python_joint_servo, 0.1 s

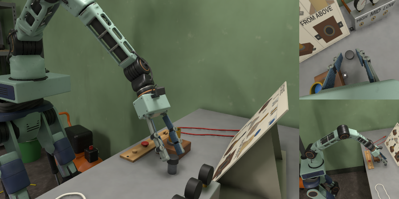R joints 20 55 33 98 -107 34 -73, 704 -27 70, 57 -21 -79, -33 -94 1, 54. Torso joints 386. Camera 926 -613 389, -44 86 -25, 88 47 4
arm.servo_j([0.357, 0.965, 0.574, 1.705, -1.865, 0.597, -1.276])
arm.gripper.move(0.054)
torso.move(0.386)

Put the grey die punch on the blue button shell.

arm.servo_j([0.355, 0.983, 0.567, 1.691, -1.889, 0.593, -1.261])
arm.gripper.move(0.045)
